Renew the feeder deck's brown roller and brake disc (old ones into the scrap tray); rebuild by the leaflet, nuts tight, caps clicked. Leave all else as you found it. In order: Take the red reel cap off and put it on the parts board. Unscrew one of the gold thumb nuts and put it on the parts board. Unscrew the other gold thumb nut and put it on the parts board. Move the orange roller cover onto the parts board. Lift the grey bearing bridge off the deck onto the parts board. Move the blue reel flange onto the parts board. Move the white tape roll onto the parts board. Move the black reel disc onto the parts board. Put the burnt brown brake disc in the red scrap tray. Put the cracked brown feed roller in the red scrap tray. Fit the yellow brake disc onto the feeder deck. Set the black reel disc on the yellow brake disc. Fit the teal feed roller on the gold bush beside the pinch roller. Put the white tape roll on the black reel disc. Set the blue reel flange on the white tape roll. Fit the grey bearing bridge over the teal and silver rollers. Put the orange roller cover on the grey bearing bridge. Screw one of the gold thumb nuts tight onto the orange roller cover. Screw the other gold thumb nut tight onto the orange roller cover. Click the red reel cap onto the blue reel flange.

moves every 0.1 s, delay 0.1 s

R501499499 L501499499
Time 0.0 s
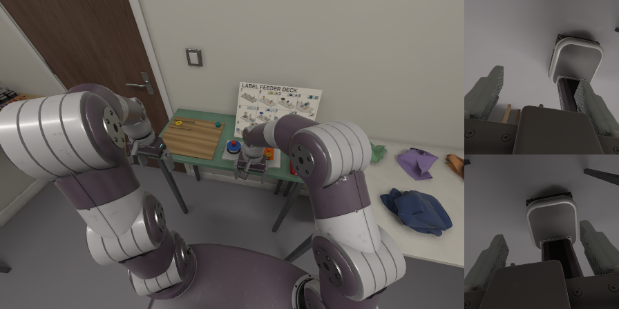C549 R517650347500600499598500479094e535551294 L433626345500600499598499479094e452536288 E512549

R503499497
R507499494
R516499488
R526499480
R534499474501500500500
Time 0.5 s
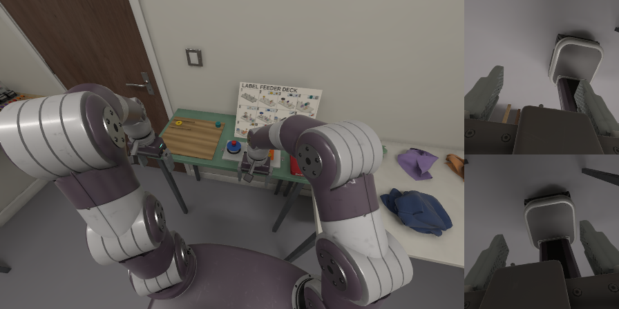C549 R522650343500600499598500479094e537549292 L433626345501600499598499479094e452536288 E512549

R541499469
R545499466
R546500466
R546500466
R546499466
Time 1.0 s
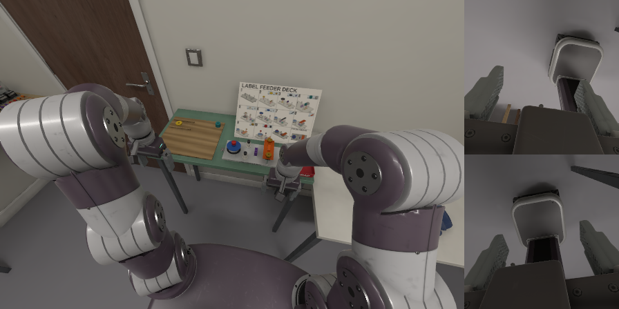C549 R541650329499600501598501479094e547542280 L433626345501600499598499479094e452536288 E512549

R547499465
R547499465
R546499465
R546500466
R546500465 L500499499
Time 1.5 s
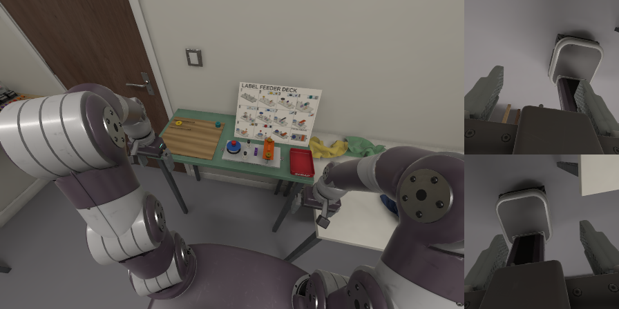C549 R567650309499600501598501480094e555539267 L433626345501600499598499479094e452536288 E512549

R546500465
R547499465
R547499465
R547499466
R546500466
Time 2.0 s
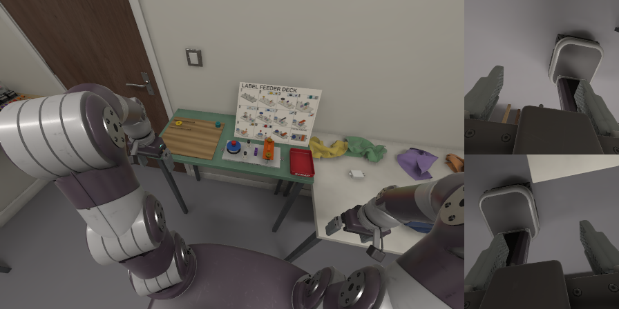C549 R589650293498600501598502479094e560538260 L433626345501600499598499479094e452536288 E512549

R543500468498500498500
R537499472
R528499479
R519499485
R510499492
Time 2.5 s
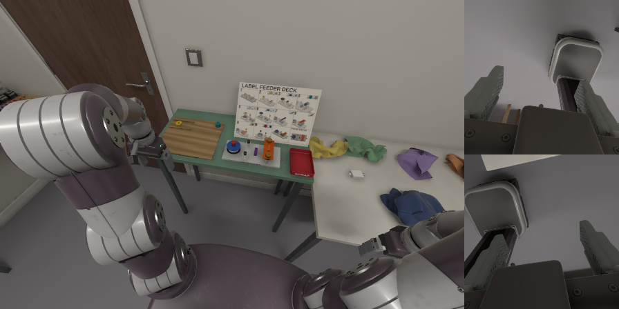C549 R608650278499600501598501479094e569539259 L433626345500600499598499479094e452536288 E512549

R504499497
hold
hold
hold
R500496499e501495500 L500495499e500496500
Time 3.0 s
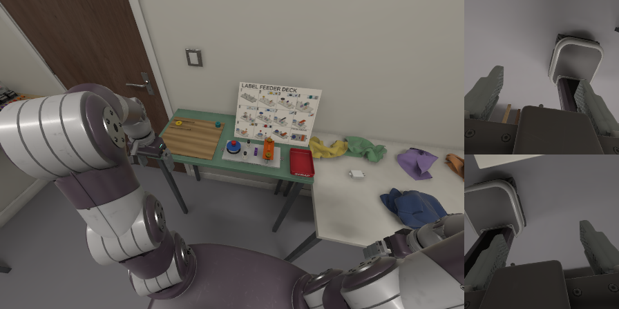C549 R611650276500600500598500480094e570539258 L433626345500600499598499479094e452536288 E512549

R500489499e501489500 L500489499e500489500
R500482500e501482500 L500482500e500482500
R500476500e499478500 L500477500e500479499
R500473500e497477498 L499473499e501478497
R499475499e498478499 L499474499e501477498
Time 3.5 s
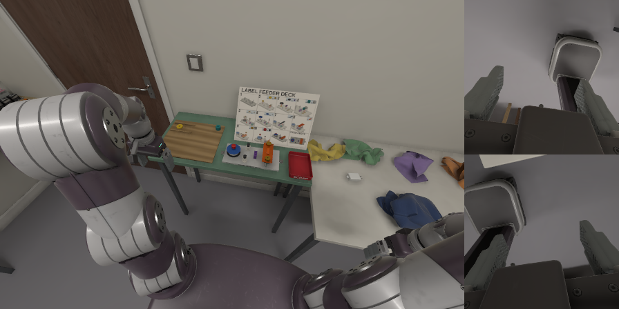C549 R611649276500600500598500479094e570540258 L433625345500600499598500479094e452537288 E512549

R500476499e499477500 L500476499e500477499
R500476500e500477500 L500477500e500477500
R500477500e501477500 L500478500e500478500
R500478499e501478500 L500478500e500479500
R500479499e501479500 L500478499e500479500
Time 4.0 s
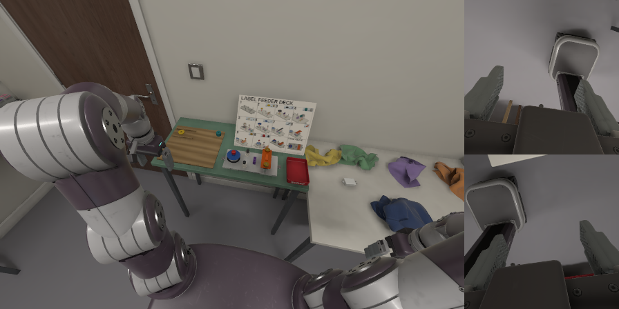C549 R611648276500600500598500479094e569540258 L433625345500600499598500479094e452536288 E512549

R500478500e501479500 L499478499e500479500
R500477500e500478500 L499478499e500479500
R500480499e502479501 L500480500e500479501
R499486499e505482502 L500486500e499481502
L500493500e499489502
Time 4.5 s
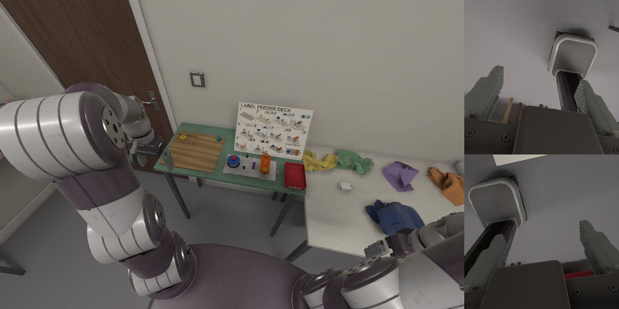C549 R611649276500600500598500479094e569540258 L433625345500600499598500479094e452536288 E512549

hold
hold
R500498500
hold
hold
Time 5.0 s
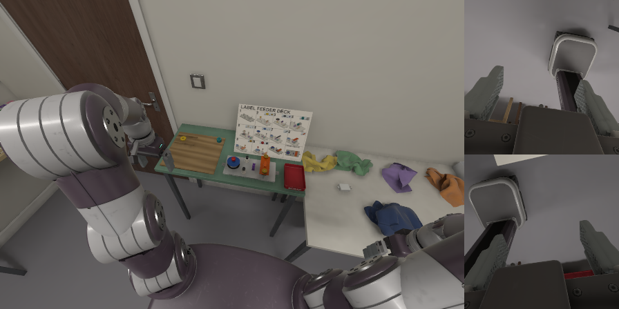C549 R611650276500600500598500479094e570539258 L433626345500600499598499479094e452536288 E512549

B504502500
B512506500
B522511500
B532516501
B541520501
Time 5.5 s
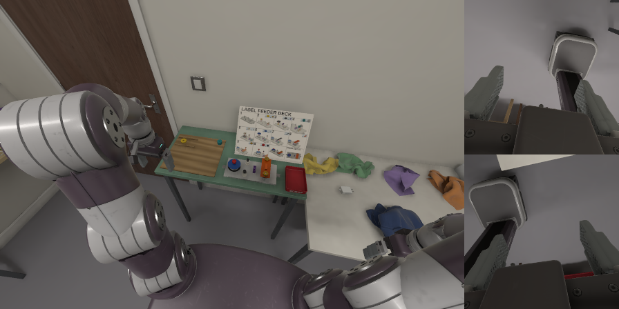C549 R611650277500600500598500479094e570539259 L433626346500600500598500479094e452536289 E512549

B549523501
B554526500
B558528501
B559529501
B560529501
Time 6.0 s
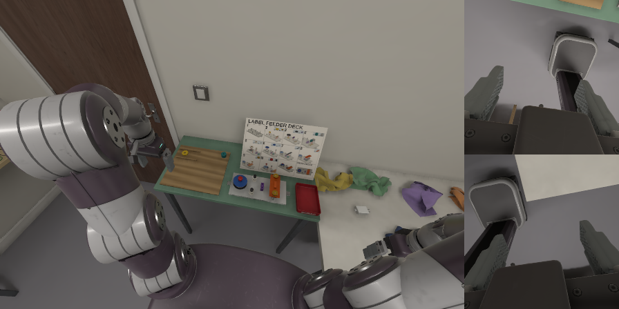C549 R611650276500600500598500480094e570539259 L433626345500600499598500479094e452536288 E512549

B558528500
B555527501
B550525501
B544521501
B535517500
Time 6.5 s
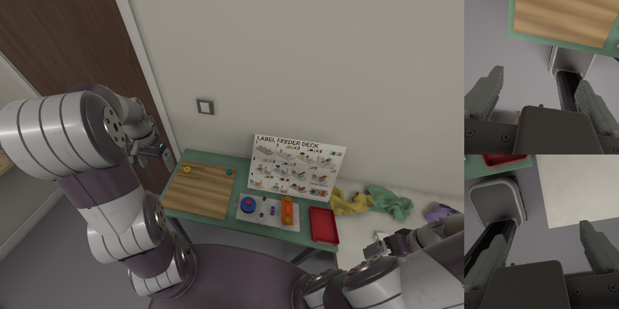C549 R611650276500600499598500480094e571539255 L433627344500600499598499479094e453535285 E512549

L501498496 B526512500
B516508500
hold
hold
B500500500
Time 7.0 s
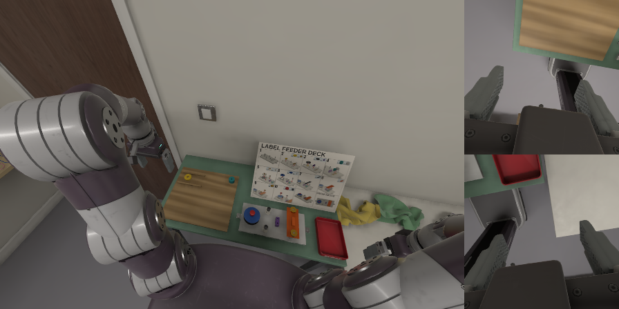C549 R611650275500600500598500479094e570539257 L433626344500600499598499479094e452535287 E512549

E491505
E473514
E455524
E452525
E466518
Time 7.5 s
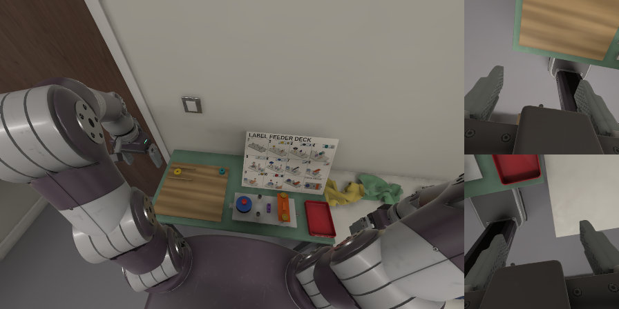C552 R607649286500600500599500488094e568538265 L423625339500600499599499487094e447535284 E507551

hold
hold
hold
hold
hold
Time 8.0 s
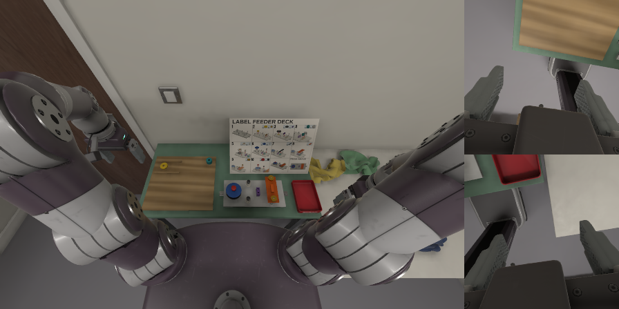C555 R600648300500600500600500500094e563537274 L411624330501600499600499499094e441533279 E500555

hold
L504502499500500500468
L510506500
L520512501501500500500
L529518502
L538523502
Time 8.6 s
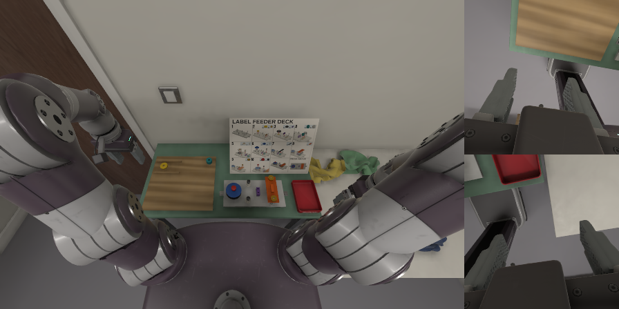C555 R600648300500600500600500500094e563537274 L416627331500600500600500499062e442533279 E500555

L544527502
L547530502
L547530502
L547530503
L547529503
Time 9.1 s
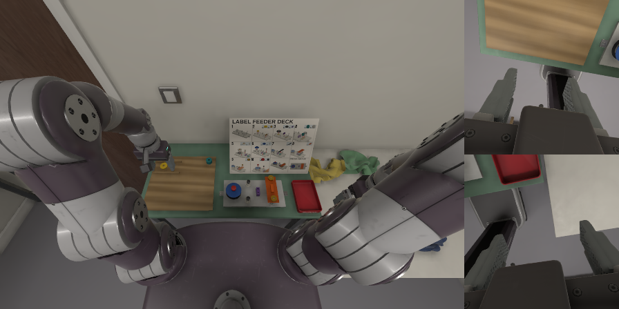C555 R599648300500600500600500500094e563537274 L438642332499600500600501499062e447535285 E500555

L548530502
L548530502
L548530502
L548530502
L547530502
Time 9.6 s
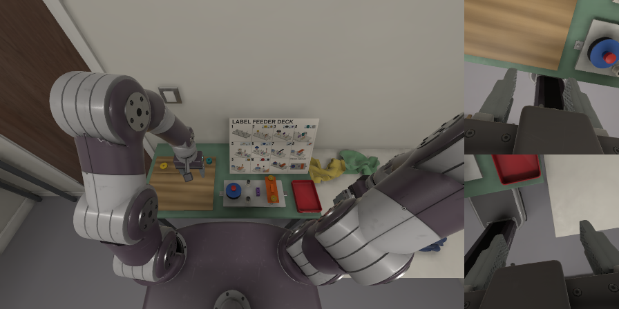C555 R599648300500600500600500500094e563537274 L463658333499600500600501499062e457541298 E500555

L547530503
L547530502
L546529502
L541526501
L534521501500500498500
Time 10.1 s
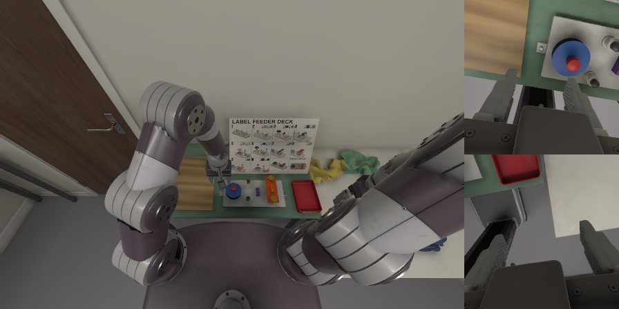C555 R599648300500600500600500500094e563537274 L488674335499600500600501499062e475554309 E500555

L523514501
L513508500
L506504500
hold
hold
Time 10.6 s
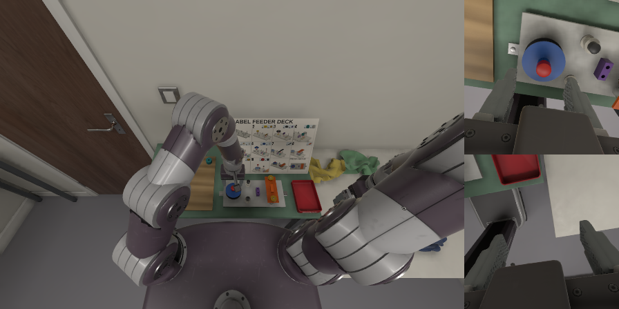C555 R599648300500600500600500500094e562537274 L499682335500600499600500499062e483561312 E500555

hold
hold
hold
L498498499
hold
L498499499
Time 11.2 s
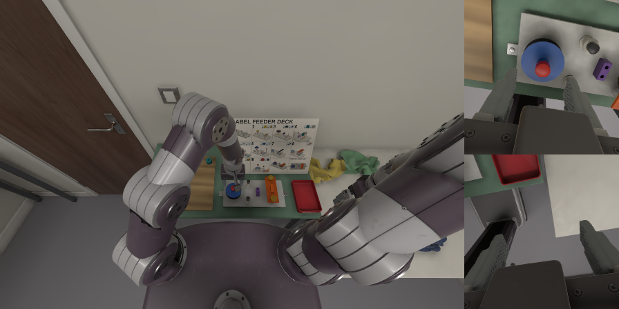C555 R599648300500600500600500500094e563537274 L499681335500600500600500499062e483561312 E500555

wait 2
L500502498500500500478
L500505497
L501510497
L501515497
L500519498
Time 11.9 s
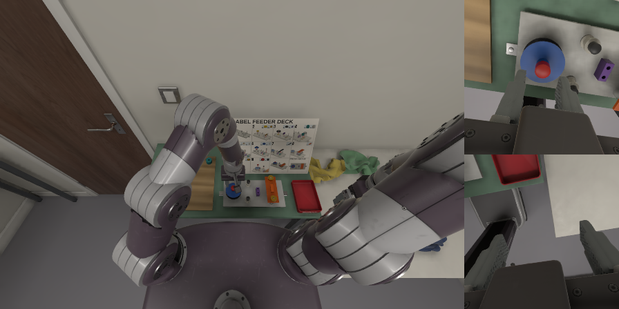C555 R599648300500600500600500500094e563537274 L500684335500600500600500499040e484562313 E500555

L499521499
L499517499
L499511499
L499505498
hold
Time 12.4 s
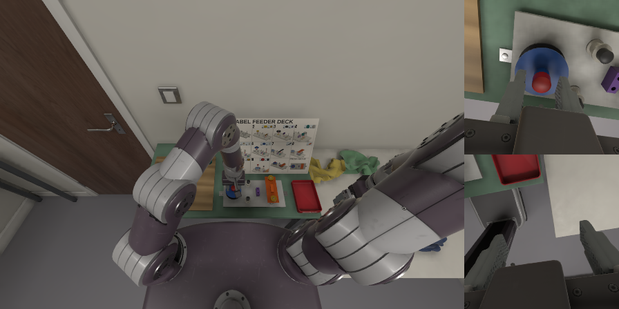C555 R599648300500600500600500500094e562537274 L500693334500600499600500499040e487570317 E500555

L499499499
hold
hold
L499499499501500500460
hold
L499499499500500500500
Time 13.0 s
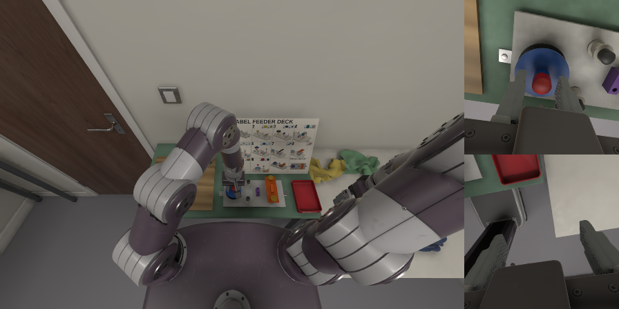C555 R599648300500600500600500500094e563537274 L500694334500600500600500499026e488570317 E500555

hold
L498498499
L498495499
L498491499
L498488499
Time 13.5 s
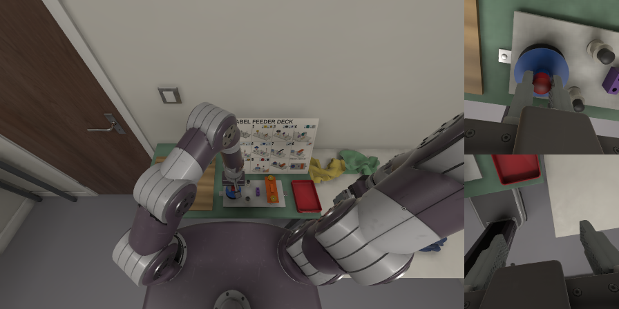C555 R599648300500600500600500500094e562537274 L500693334500600500600500499023e487570316 E500555

L499489499
L500490500
L500491500
L499492499
L499493499
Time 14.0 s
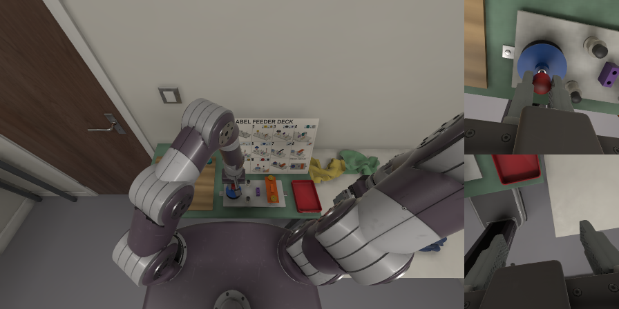C555 R599648300500600500600500500094e563537274 L500688334500600500600500499023e486566315 E500555

hold
hold
hold
L495497502
L489494505
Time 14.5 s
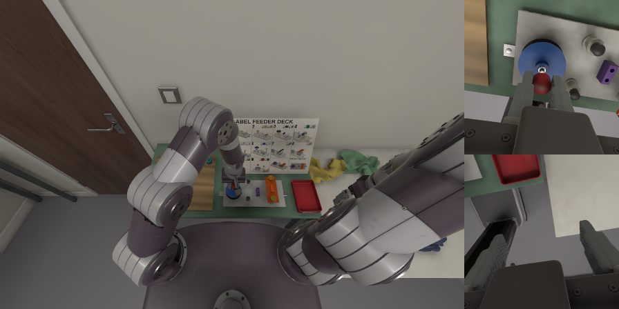C555 R599648300500600500600500500094e563537274 L500686334500600500600500499023e485565314 E500555

L480492511
L472493517
L465496521
L461498523
L460499524
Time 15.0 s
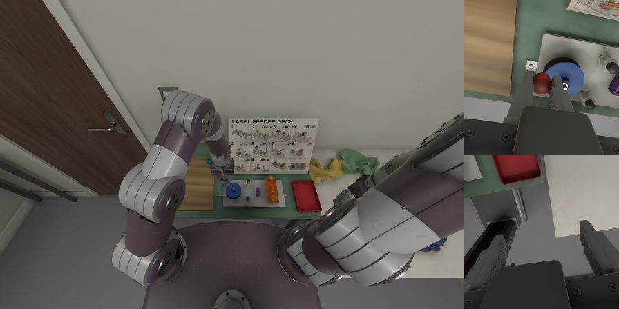C555 R599648300500600500600500500094e563537274 L489684342501600500600499499023e476563317 E500555

L460500524
L463504522
L468509518
L477517513
L486525508
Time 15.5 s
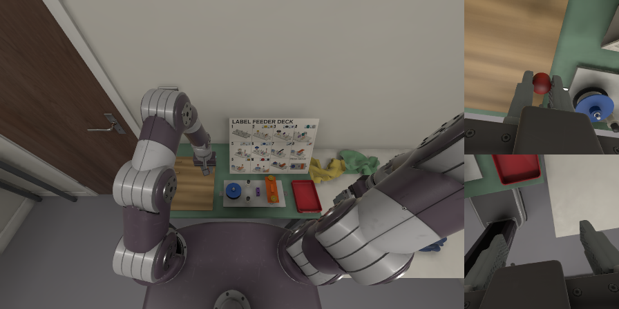C555 R599648300500600500600500500094e563537274 L469686355501600499600499499023e463566324 E500555

L493530503
L498531499
L500531498
L500528498
L499520499
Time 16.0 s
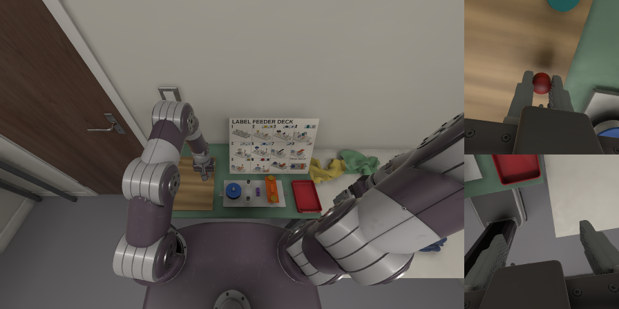C555 R599648300500600500600500500094e563537274 L466703356500600499600500499023e462579332 E500555

L499512499
hold
L500502499
hold
hold
L500501499500500500510
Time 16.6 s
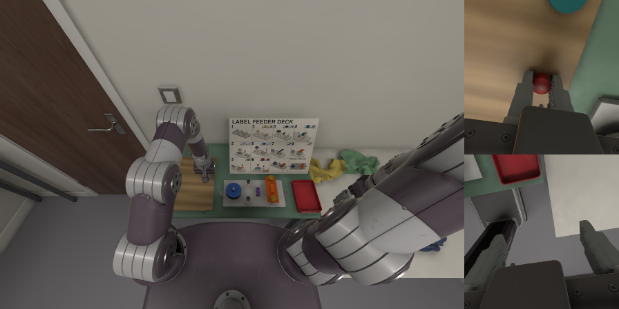C555 R599648300500600500600500500094e563537274 L466707357500600500600500499023e462584334 E500555

L500500499500500500509
hold
L499497499
L499492498
L499485499
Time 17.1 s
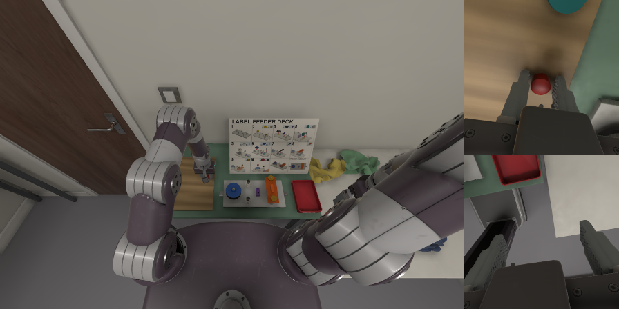C555 R599648300500600500600500500094e563537274 L466707356500600500600500499032e462584333 E500555

L500475499
L500466499500501500508
L502462498500506500500
L506464496500513500500
L512472494500524500500
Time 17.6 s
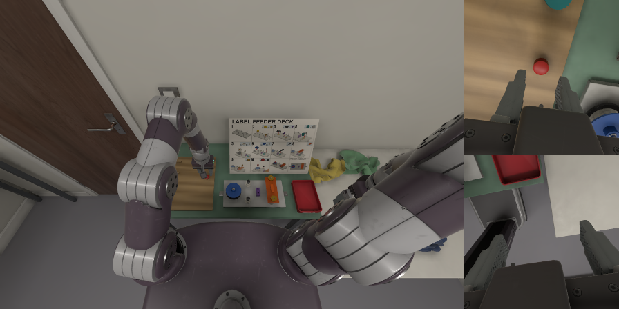C555 R599648300500600500600500500094e563537274 L466695356500600500600500498040e462572328 E500555

L518481492500536500500
L526490488499546500500
L532497485499553501500
L539499482500555500500
L545500479500556500500
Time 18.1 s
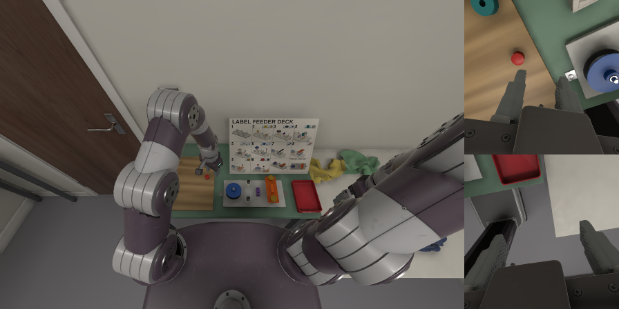C555 R599648300500600500600500500094e563537274 L478684351500600500573500432040e469565322 E500555

Re500501500 L548500477500556500500e534499489
L549499477500556500500
L550499477500556499500
L550500477499556499500
L550500477499557499500
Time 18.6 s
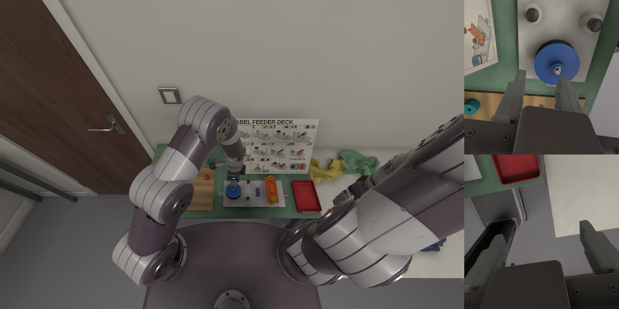C555 R599648300500600500600500500094e562538274 L503685340499600500478500403040e486565314 E500555

L550499477500556499500
L549499477500556499500
L548499479500556499500
L542500481500556499500
L535500484500555499500
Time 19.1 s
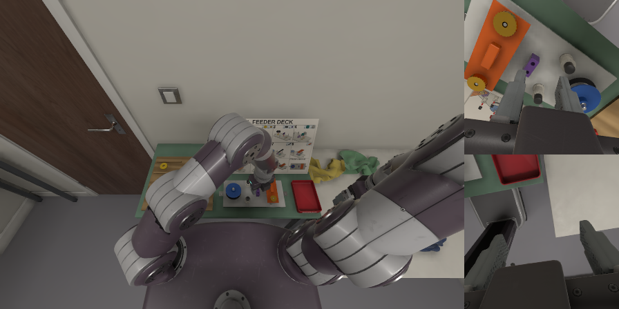C555 R599648300500600500600500500094e562538274 L530685328499600500404499471040e501569304 E500555

L528499487500550499500
L522500490500542499500
L514504493500529500500
L509508496500518500500
L503514497500509499500
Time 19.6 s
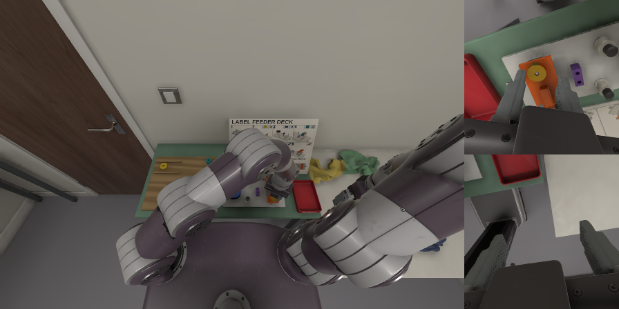C555 R599648300500600500600500500094e562538274 L544685322499600500414499551040e509573299 E500555

L500519499
L499517500
L499511500
L499505499
L499501499
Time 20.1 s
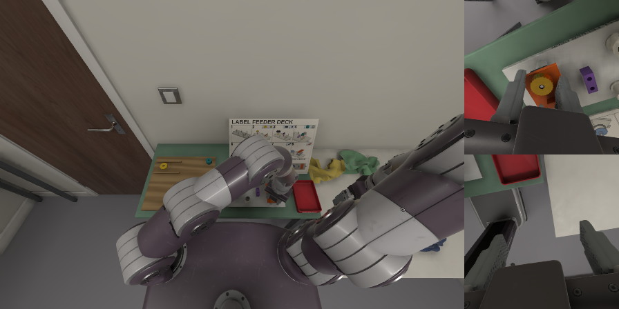C555 R599648300500600500600500500094e562538274 L545694321500600500418500558040e511579300 E500555

hold
hold
L499499501
L499499501500500500460
hold
L499499500
